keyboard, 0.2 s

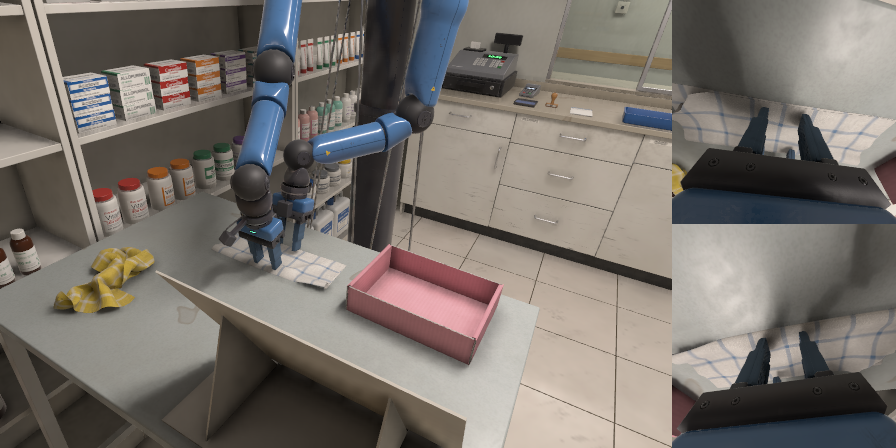R -138 597 856, 10 98 18, -88 0 48, 42. L -97 595 931, -11 97 -21, 88 0 -48, 43. Base. Camera 1439, 2 50 87, 100 -4 0

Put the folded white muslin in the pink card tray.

R> x1
